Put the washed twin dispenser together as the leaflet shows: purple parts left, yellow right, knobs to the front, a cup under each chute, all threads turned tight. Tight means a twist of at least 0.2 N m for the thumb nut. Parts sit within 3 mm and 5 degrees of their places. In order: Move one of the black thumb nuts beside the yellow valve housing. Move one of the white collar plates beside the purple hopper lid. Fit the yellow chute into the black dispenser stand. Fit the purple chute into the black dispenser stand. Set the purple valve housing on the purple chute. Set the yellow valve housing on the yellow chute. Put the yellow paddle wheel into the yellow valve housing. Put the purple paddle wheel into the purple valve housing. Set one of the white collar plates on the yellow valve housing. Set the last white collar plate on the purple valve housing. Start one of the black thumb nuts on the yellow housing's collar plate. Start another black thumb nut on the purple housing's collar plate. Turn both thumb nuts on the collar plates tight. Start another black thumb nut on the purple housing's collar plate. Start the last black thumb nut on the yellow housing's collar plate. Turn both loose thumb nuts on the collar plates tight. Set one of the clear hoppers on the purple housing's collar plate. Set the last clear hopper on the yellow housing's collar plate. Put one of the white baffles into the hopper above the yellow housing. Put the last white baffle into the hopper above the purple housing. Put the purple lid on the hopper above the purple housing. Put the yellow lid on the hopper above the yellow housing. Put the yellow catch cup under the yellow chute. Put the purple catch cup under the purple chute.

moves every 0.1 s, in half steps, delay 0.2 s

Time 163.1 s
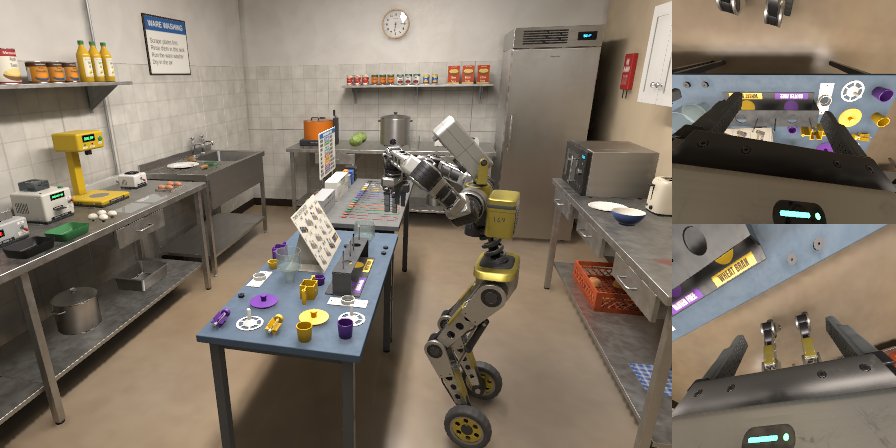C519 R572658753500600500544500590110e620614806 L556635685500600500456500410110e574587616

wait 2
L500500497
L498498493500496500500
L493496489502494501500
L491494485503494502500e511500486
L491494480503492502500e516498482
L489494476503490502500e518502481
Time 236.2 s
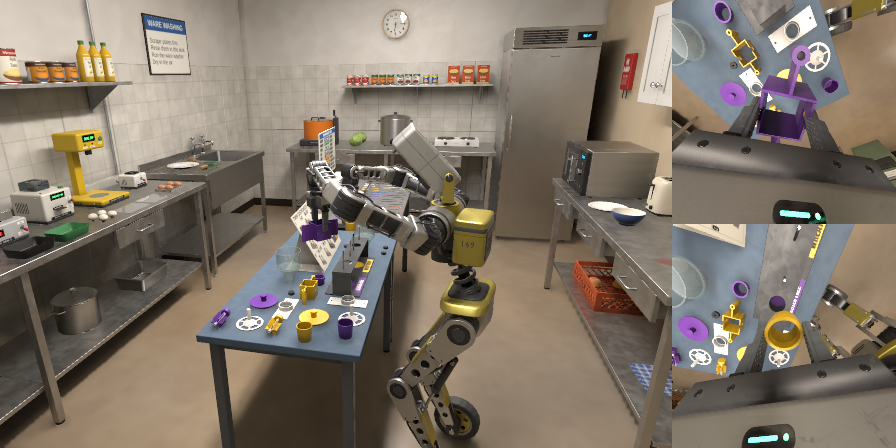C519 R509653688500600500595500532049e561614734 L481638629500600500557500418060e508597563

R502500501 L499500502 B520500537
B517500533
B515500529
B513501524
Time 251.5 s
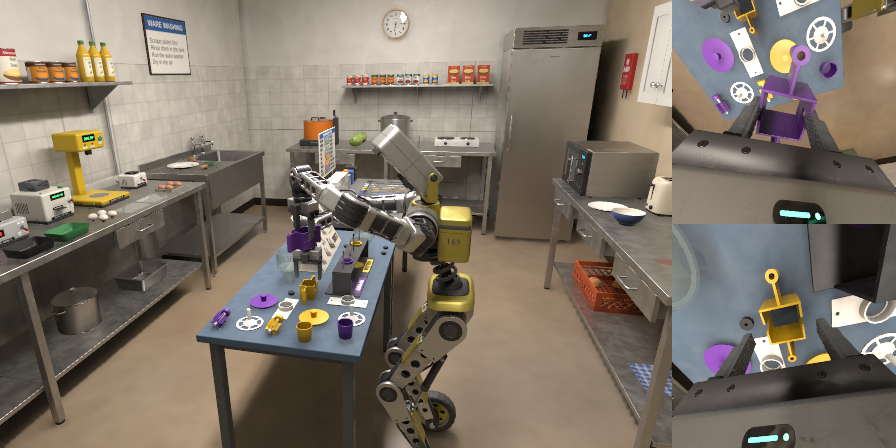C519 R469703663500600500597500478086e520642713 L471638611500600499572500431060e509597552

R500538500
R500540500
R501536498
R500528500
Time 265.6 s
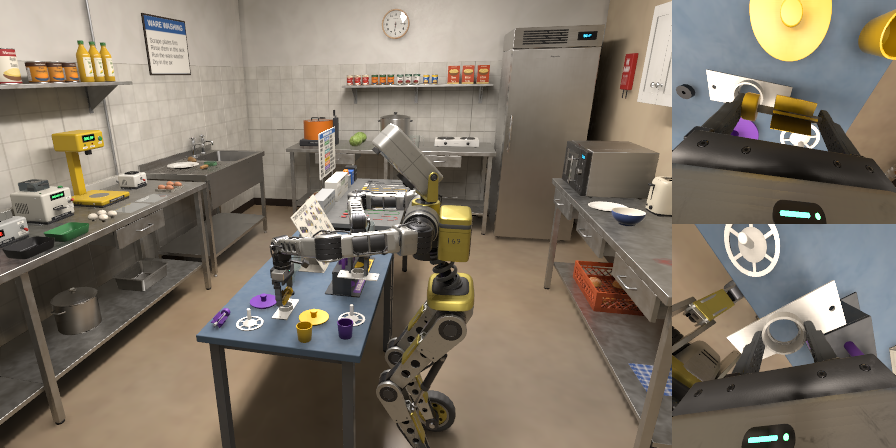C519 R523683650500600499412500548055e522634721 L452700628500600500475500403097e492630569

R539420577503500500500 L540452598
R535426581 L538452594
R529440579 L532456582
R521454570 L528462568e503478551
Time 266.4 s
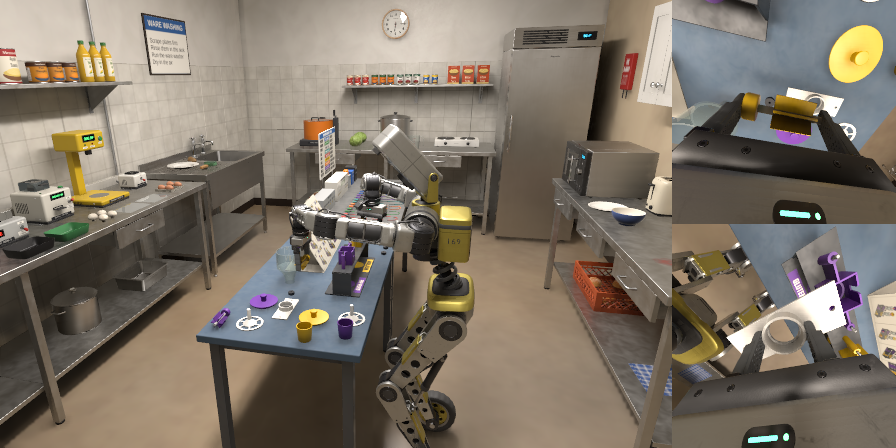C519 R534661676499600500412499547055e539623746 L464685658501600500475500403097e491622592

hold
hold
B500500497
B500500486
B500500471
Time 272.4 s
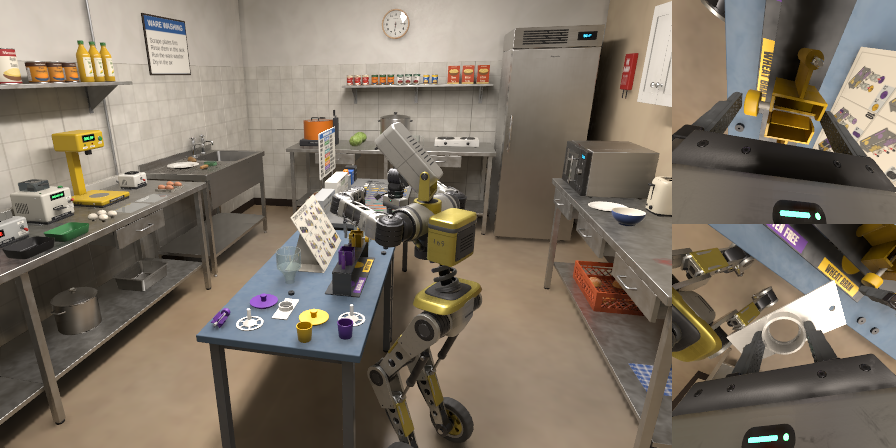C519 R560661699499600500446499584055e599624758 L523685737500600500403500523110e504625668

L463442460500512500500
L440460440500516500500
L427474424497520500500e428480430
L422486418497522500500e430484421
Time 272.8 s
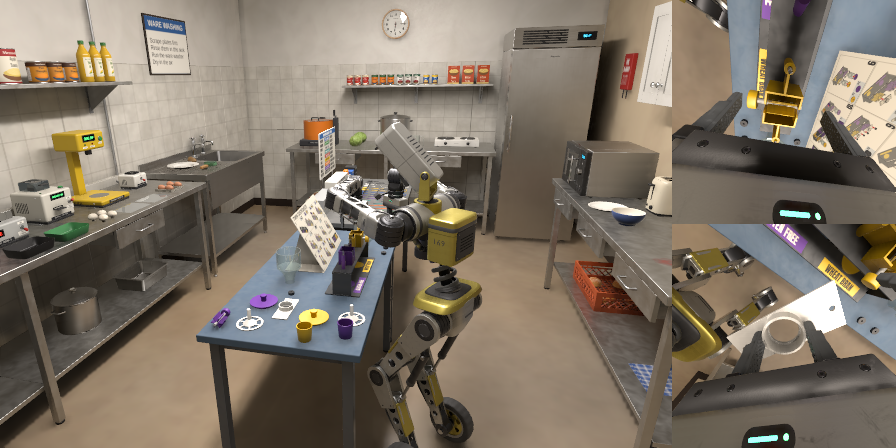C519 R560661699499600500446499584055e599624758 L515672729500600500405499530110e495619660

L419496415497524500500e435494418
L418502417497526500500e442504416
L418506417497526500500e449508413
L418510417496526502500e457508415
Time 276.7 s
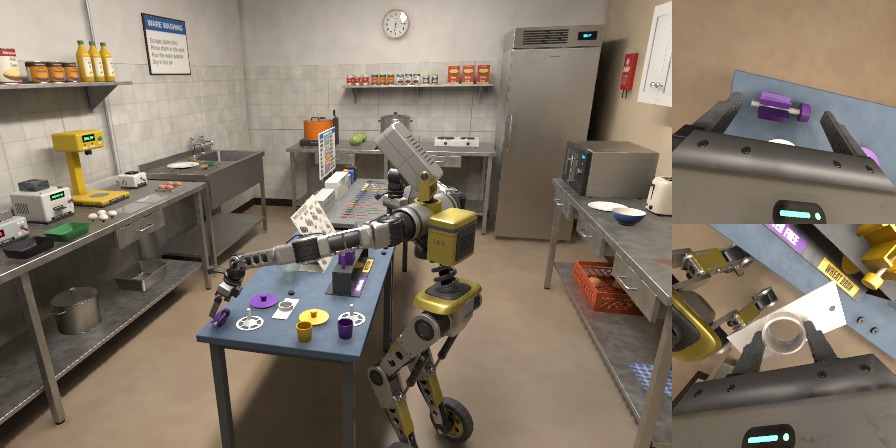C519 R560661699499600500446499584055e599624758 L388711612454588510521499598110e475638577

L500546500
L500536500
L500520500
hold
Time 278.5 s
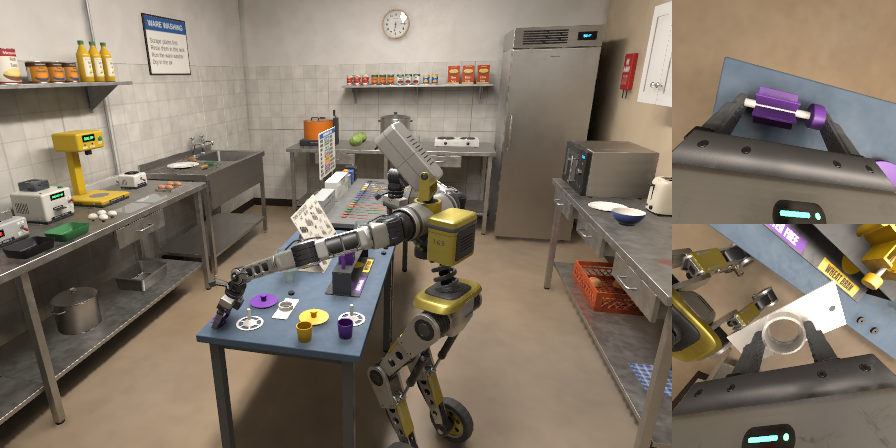C519 R560661699499600500446499584055e599624758 L388719613454588510520500598097e474642580

L538432543500520497500
L557436560498526499500
L574444571500530497500e513474467
L582452573500532497500e511480473
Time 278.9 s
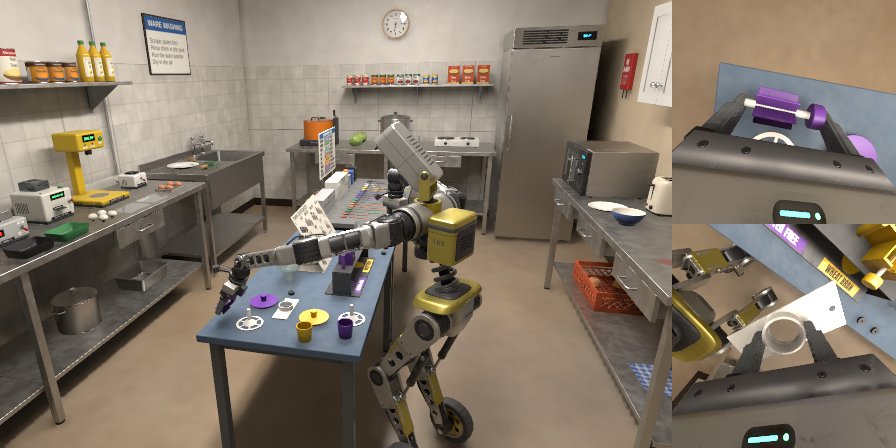C519 R560661699499600500446499584055e599624758 L396706621456589515533500594097e476636573

L588458572498534496500e509486479
L589462571498536496500e510490485
L591462569500538497500e506492489
L594466565500538497500e505494494
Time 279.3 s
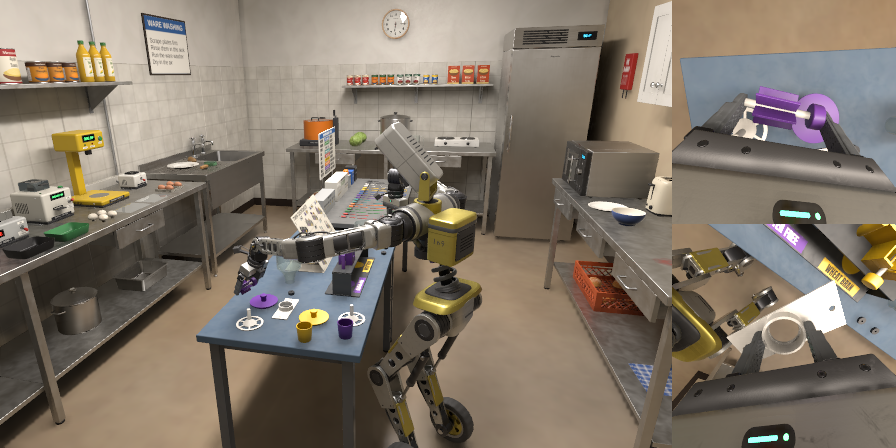C519 R560661699499600500446499584055e599624758 L417695639464590526559500581097e479632568

L597466564498540496500e503492500
L598466563498540496500
L598466563498540499500
L598468560498540499500
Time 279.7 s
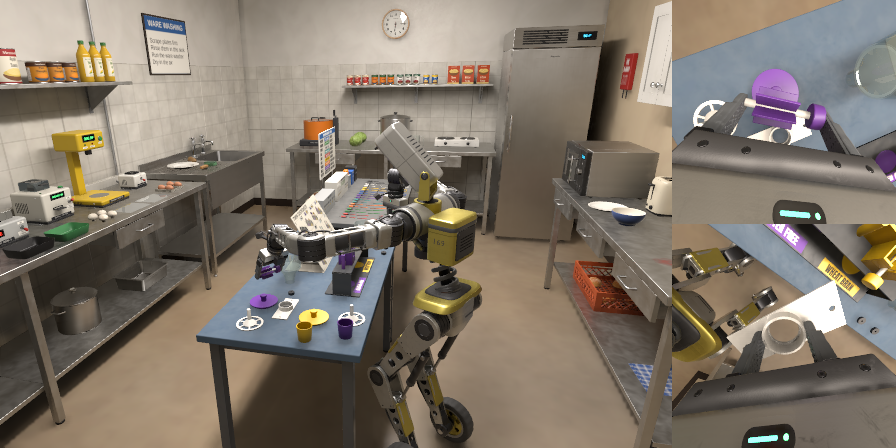C519 R560661699499600500446499584055e599624758 L435688651473590533578500563097e479631567

L601468557500538497500
L602468555500538497500
L603468554498538499500e485484532
L603470551498538499500e483480540
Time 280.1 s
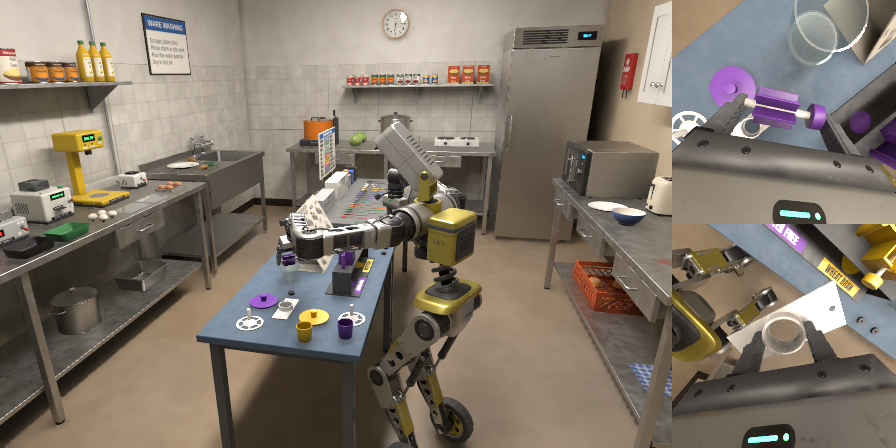C519 R560661699499600500446499584055e599624758 L457681663484591539593500538097e477629571

L604472549498538499500e482480545
L605472548500536500500
L605474548500536500500
L608476547500534497500
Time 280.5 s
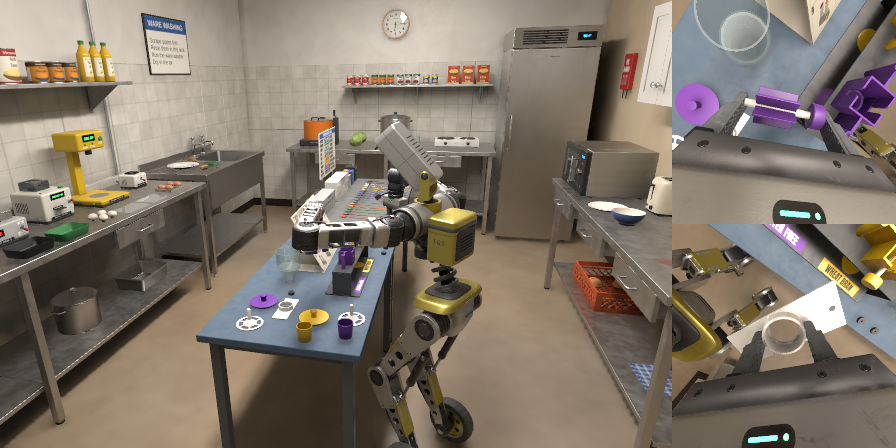C519 R560661699499600500446499584055e599624758 L480675675495591541599501510097e474625581

L608482545500532497500e487476574
L598492537500528500500
L582502529500522500500
L555514521501516498500
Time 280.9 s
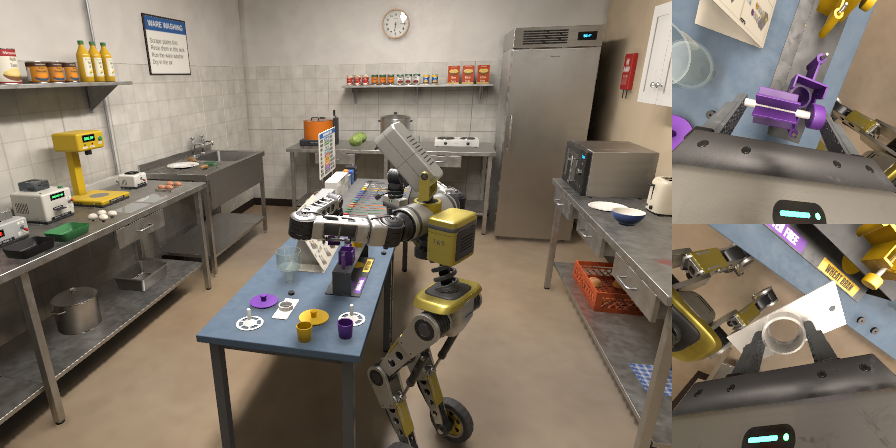C519 R560661699499600500446499584055e599624758 L503671684505592540599500486097e471621596

L530522511501510498500
L512516504
L503504500500502500500
L500500500
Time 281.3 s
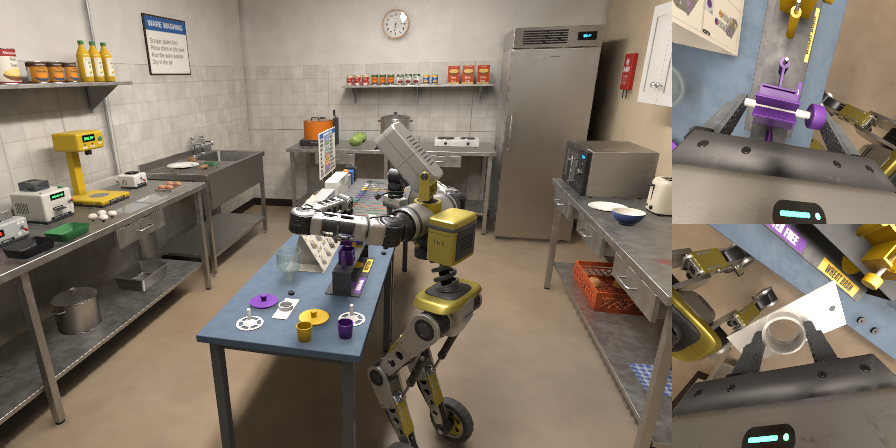C519 R560661699499600500446499584055e599624758 L511674687509591539598500478097e470621603

hold
hold
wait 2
L498510499500498500500
L498520499
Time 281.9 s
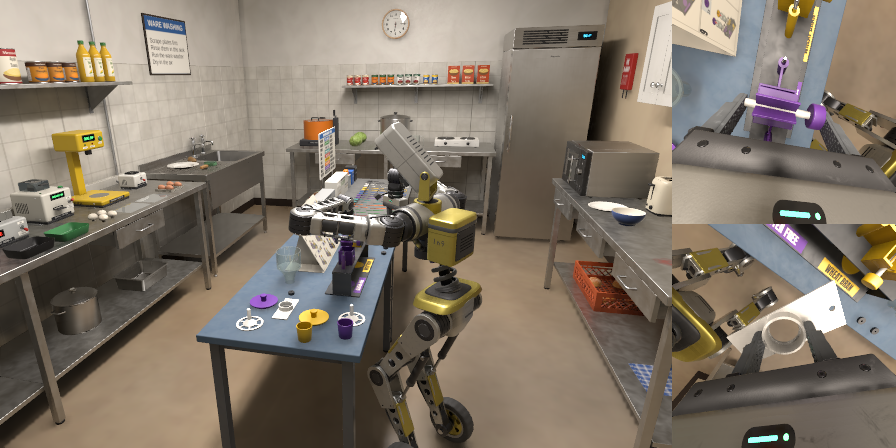C519 R560661699499600500446499584055e599624758 L511674687509591540597500478097e470622603

L500526500
L500528500
L500538500
L500546500
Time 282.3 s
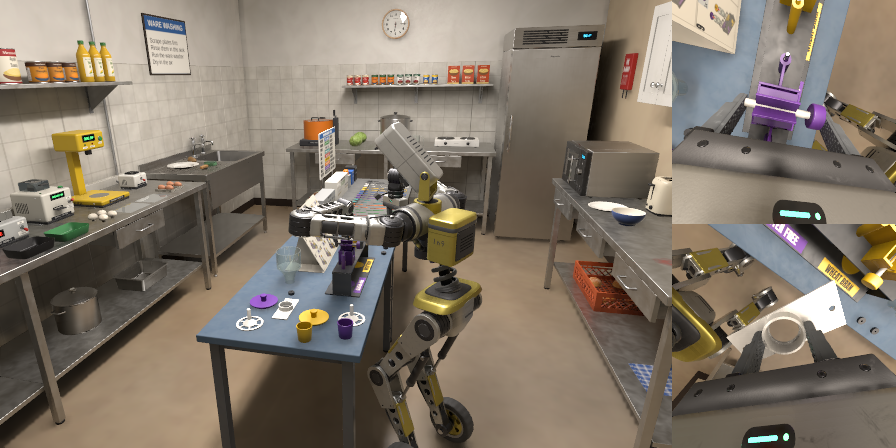C519 R560661699499600500446499584055e599624758 L511681687509591540598500478097e470624604

L500544500
L500538500e499512504
L500520500
hold
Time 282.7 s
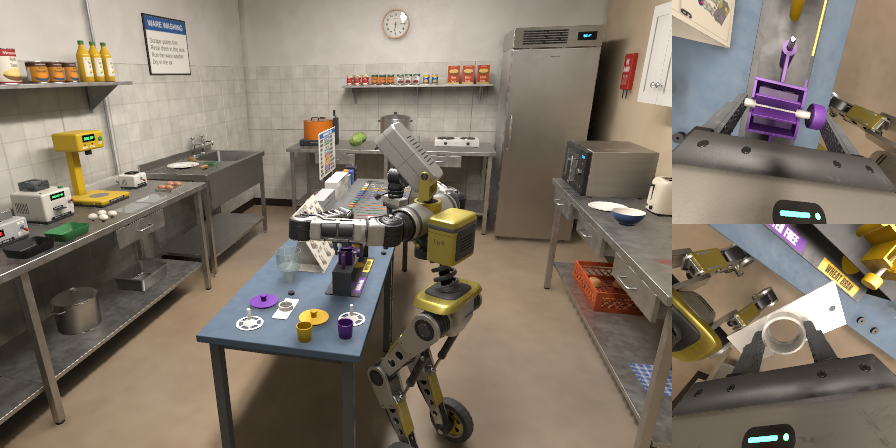C519 R560661699499600500446499584055e599624758 L511689687509591539598500478097e469628604

L500500500
L500500500
L500500500500500500513
hold
hold
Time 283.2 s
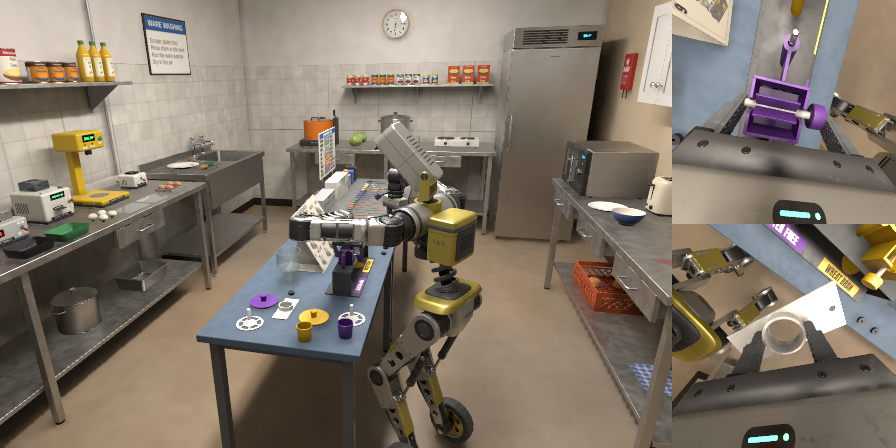C519 R560661699499600500446499584055e599624758 L511690687509591539598500478105e469628605

hold
R499500502500502500500 L500496500
R491506508500510500500 L500482500
R479514517500520500500 L500464500
R460520532500534500500 L498448499500498500500
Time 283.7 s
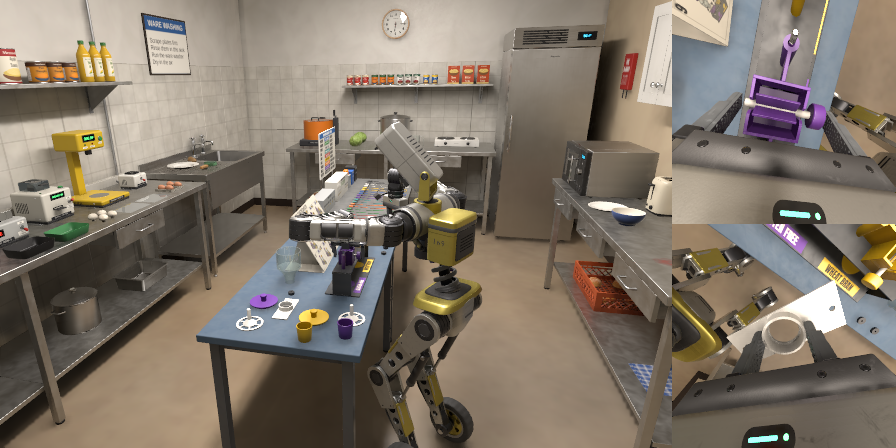C519 R560661700499600500447499585055e599624758 L511689687509591539598500478110e469628604

R444522548500544500500 L498442493499496502500
R437518560500552500500 L492454471494492501500
R433514565500556500500 L484474446492484501500
R431510568500556500500 L468496424487474500500
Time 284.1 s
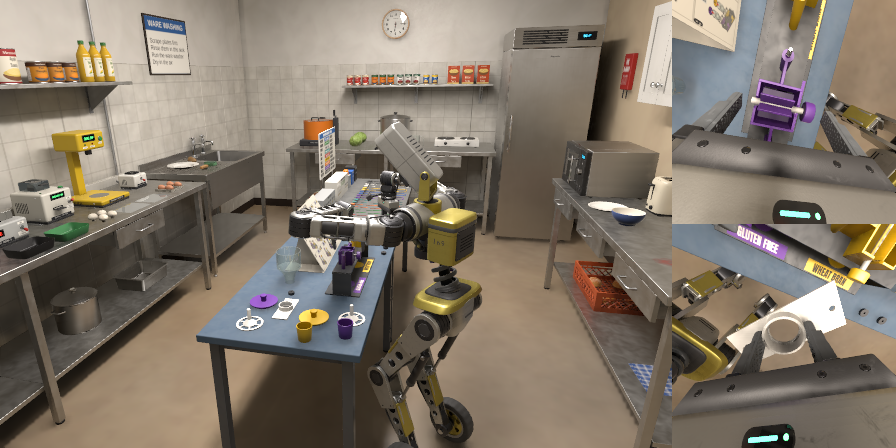C519 R550665708500600500472500596055e599627758 L511678686507592539598500480110e470622601

R430506569502554501500 L453510412483466502500e512500420
R428504571502554501500 L443524411480458499500e517506424
R430502572502550501500e476490491 L437532419478454498470
R435504569502542501500 L433538427480452497500
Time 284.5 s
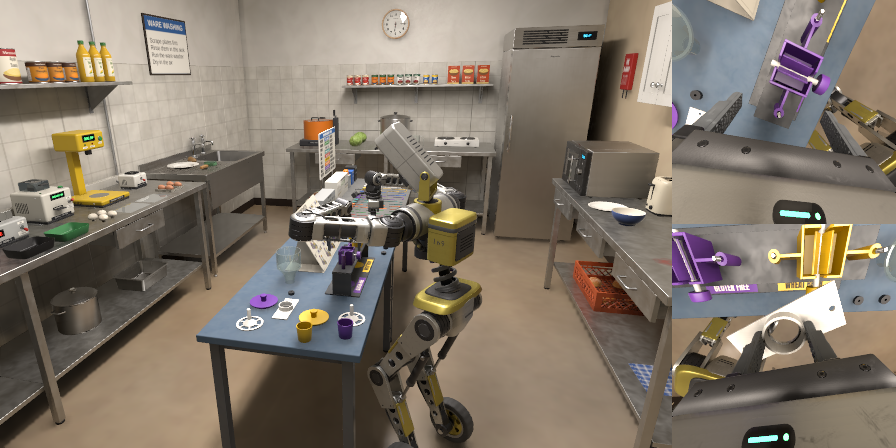C519 R535667723500600500514500599055e596628757 L503677669499595530600500502110e472623585

R446506559502534501500 L430540434481450495500
R461512540502524501500 L429542441484448495500
R476516524502514501500 L427542447484448495500
R490510510500506500500 L428542453487448494500
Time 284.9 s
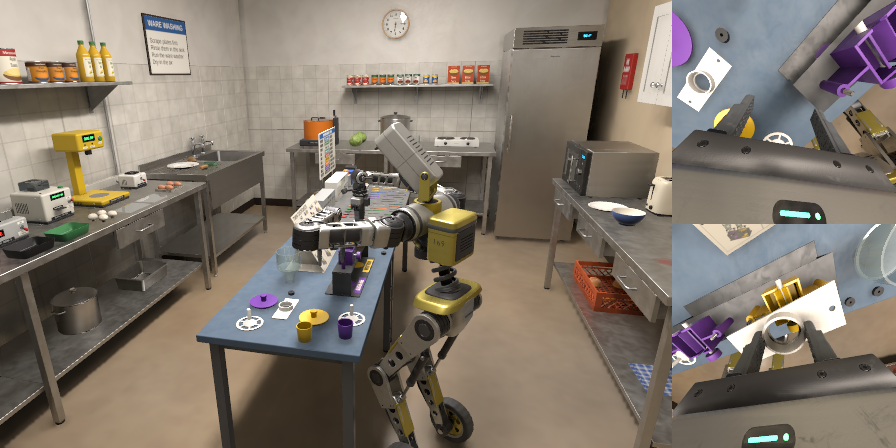C519 R522669737500600500543500590055e590627755 L488686653495599515592499539080e476627573

R498502503 L428544458491446493500
L426546464492446494500
L424546468492448494500
L421548473497450495500
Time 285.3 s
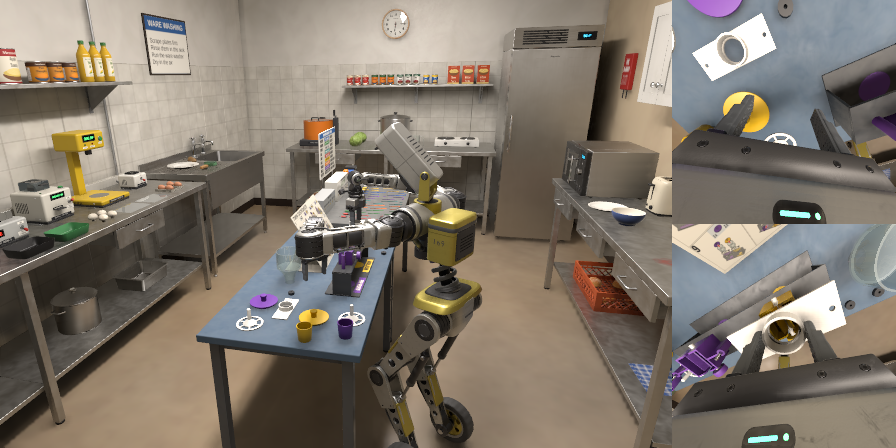C519 R520671739500600500547500588055e589628755 L470697642497600503565500576080e478631569

L423548478498452496500e493504509
L431546484498458499500e489504517
L442542490500466500500e489506520
L458532495500476500500
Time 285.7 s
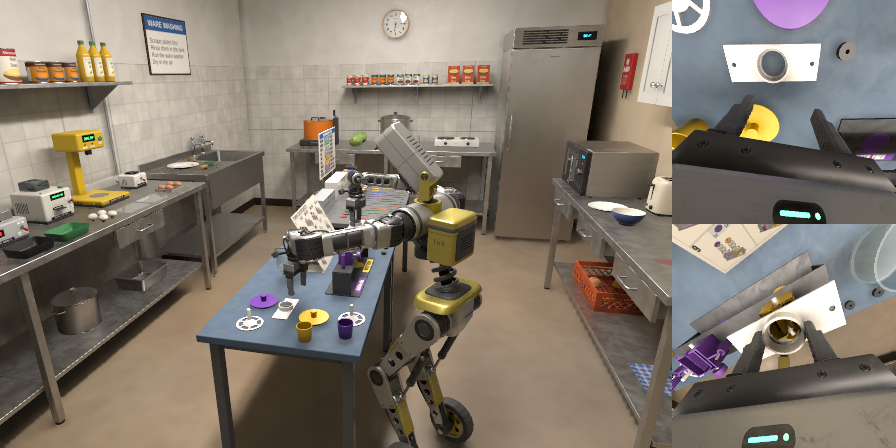C519 R520670739500600500547500588055e589628755 L455706637500600500537500593080e477632572

L474522497499486502500
L490512500500494503500
L497504500502498501500
hold
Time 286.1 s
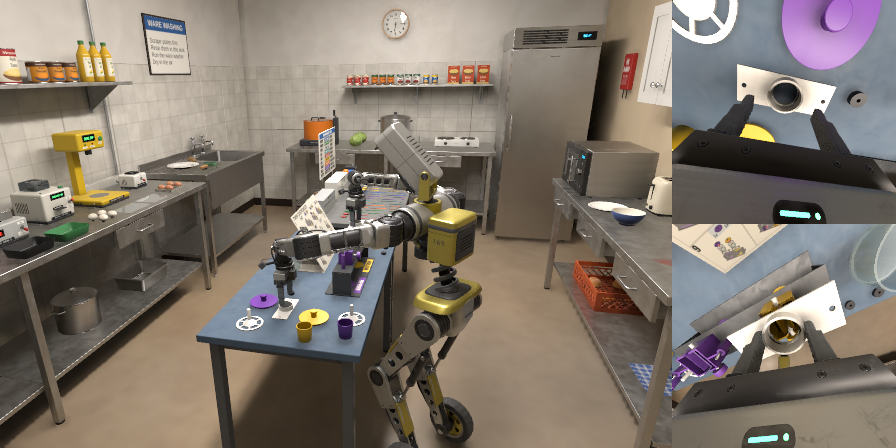C519 R520670739500600500547500588055e589628755 L447713636500600500522500598080e476633574

hold
hold
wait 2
R501510498 L502510501
R502520497500502500500 L500520503498502499500
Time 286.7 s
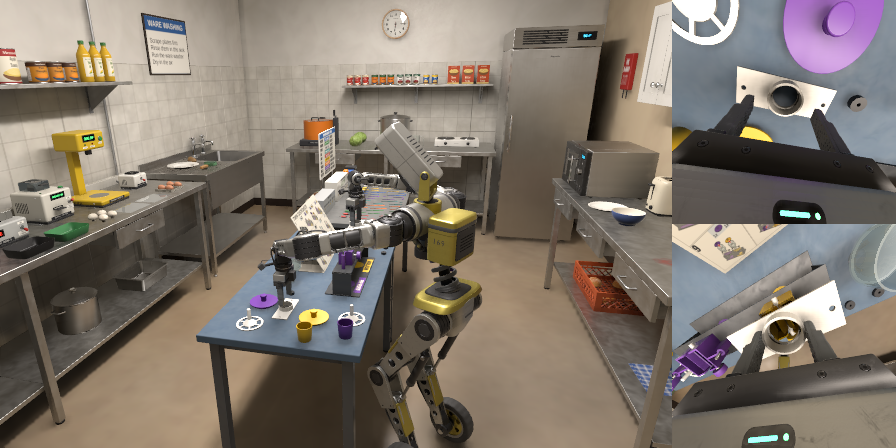C519 R520670739500600500547500588055e589628755 L447713636500600500522500598080e476633574

R501524498 L500530503
R500524500 L500534503
R500526500 L500530500
R500524500 L501522498
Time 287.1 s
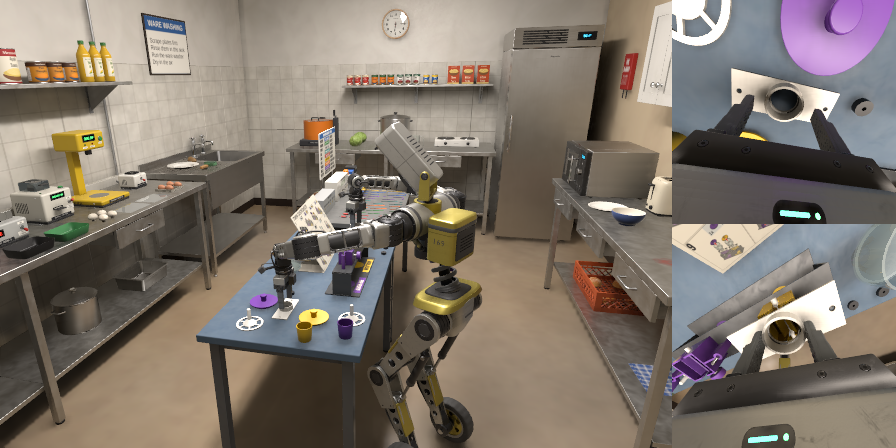C519 R520675738500600500548500588055e590630755 L447719637500600500523500597080e475635577

R500516500 L500512500
L500504500
hold
R500504500500500500500 L500500500500500500460
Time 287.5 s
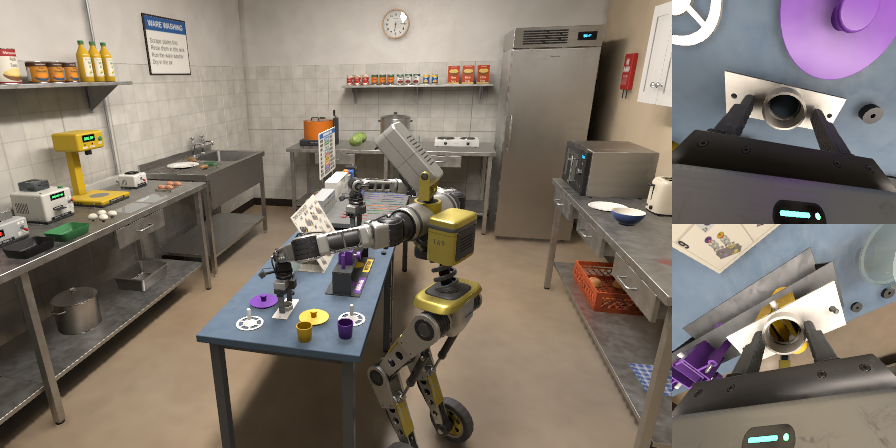C519 R521678738500600500547500588055e590632755 L447722636500600500523500597080e475636577

L500500500500500500460
L500500500500500500460
L500500500500500500490
L500500500500500500490
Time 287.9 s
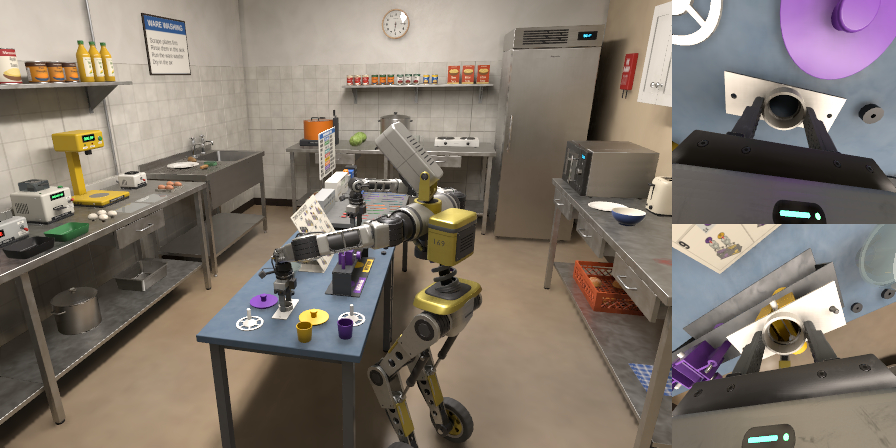C519 R521678738500600500547500588055e590632755 L447722636500600500523500597055e475636577

L499500502500500500490
hold
hold
L500500500
hold
hold
R500500500500500500500
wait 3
R500500500500500500515
hold
hold
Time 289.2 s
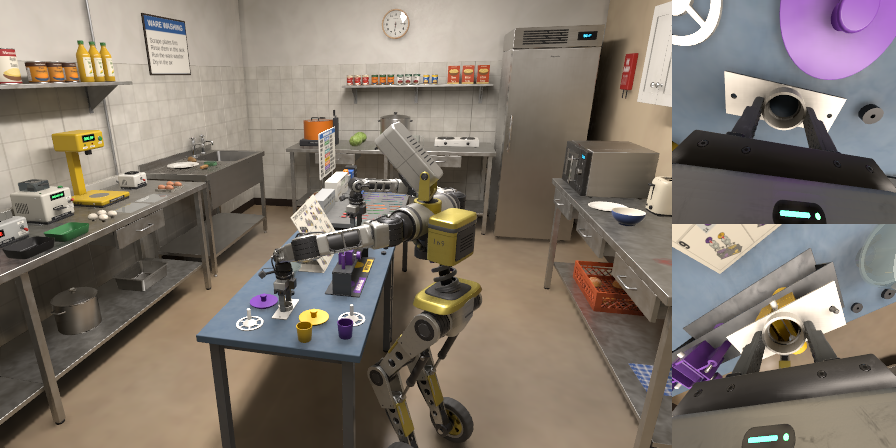C519 R520678738500600500547500588068e590632755 L447722637500600500523500597055e474636577

hold
R500494500 L500492500
R500476500 L502474501
R509460502 L509450507
R528458507 L526426525
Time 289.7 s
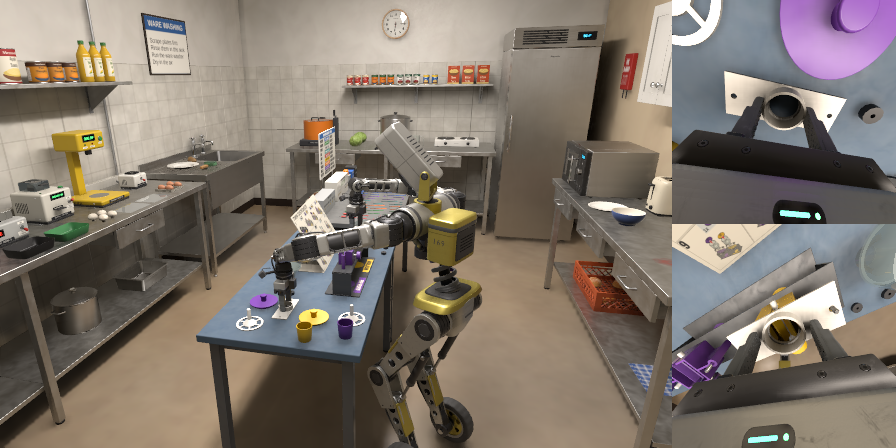C519 R520677738500600500547500588070e590631755 L447720637500600500523500597055e475636577

R554470515 L542410544
R586496527 L555406556
R604522539498500499480 L564408561
R603548551 L571412564e487466538
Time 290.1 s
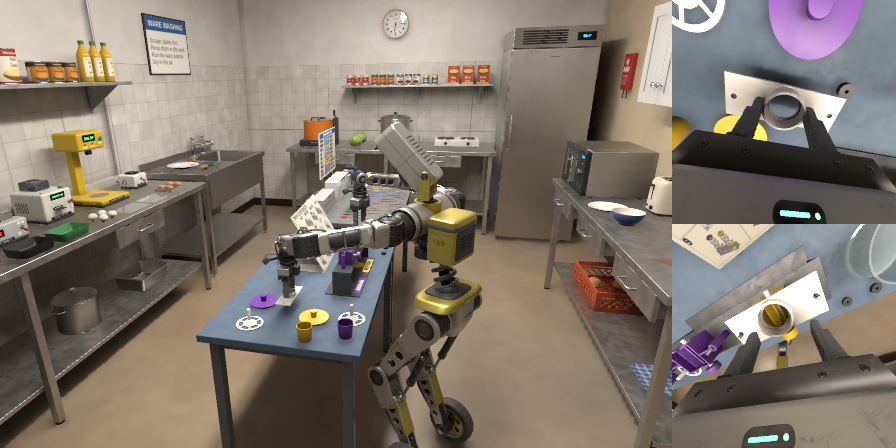C519 R529670740499600500547500588070e601629759 L454704643500600500522500597055e475631577

R591566559 L575420567500500500500e486464550
R576582565 L578426569e486466563
R558592569 L582430570e488464570
R540598572 L588436570e493460576
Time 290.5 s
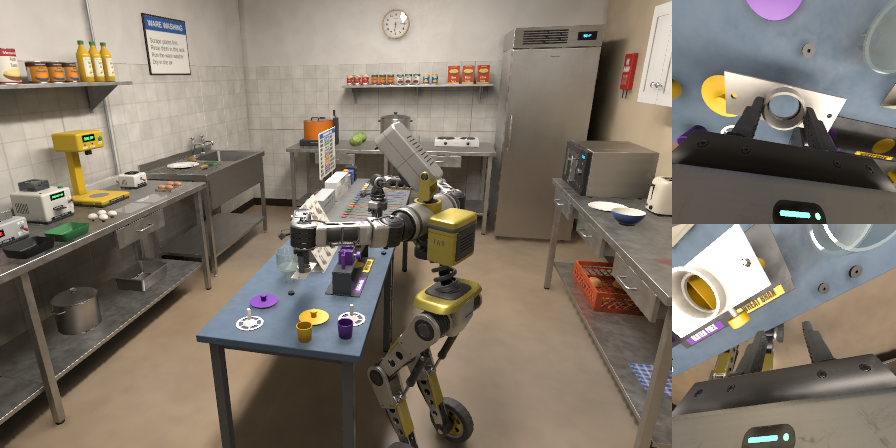C519 R552684754500600500547501588050e624635761 L472683660499600500522500597055e472624588

R522598569 L592446570
R508592560 L595454573
R498580547 L595466570
R494558531 L590482561e514476588
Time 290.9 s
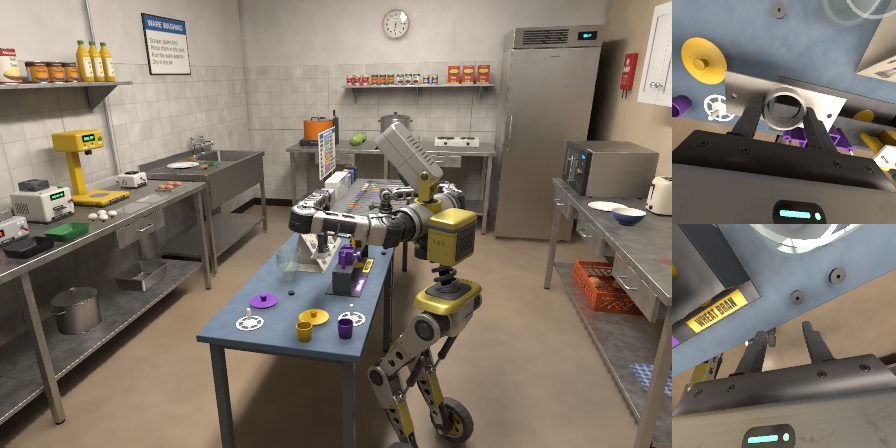C519 R558703767500600499547501588050e629642760 L489671673499600500522500597055e471616607

R493536515 L574500548e517482572
R496516505 L548514530
L526518516
hold
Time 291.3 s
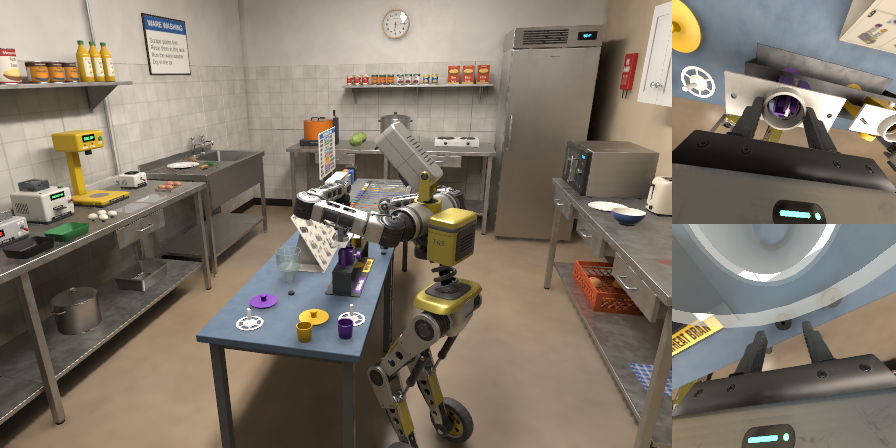C519 R557714773500600499547500588050e626645760 L507669686499600500522500597055e474612623

L502504501
hold
hold
hold
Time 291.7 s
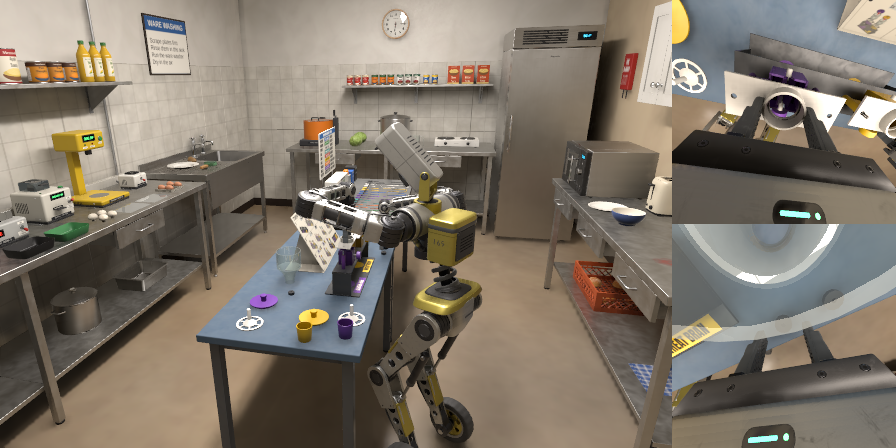C519 R557714773500600500547500588050e626645760 L509671687500600500522500597055e474613624

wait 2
R500510500 L499508502
R498520499 L498518503500502500500
R498530499501500498500 L499522502
R500532500 L498524499
R500528500 L498526499
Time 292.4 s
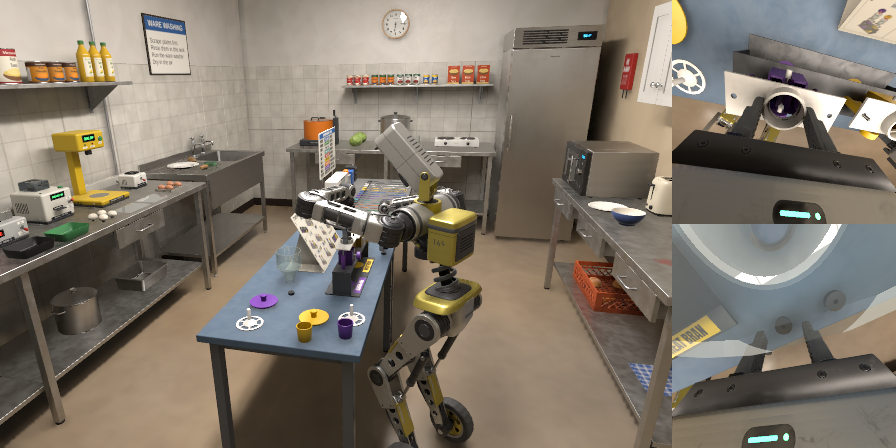C519 R557717773500600500547500588050e626647760 L509673687500600500523500597055e474615624

R500522500 L500524500
R500512500 L500514500
hold
R500500500
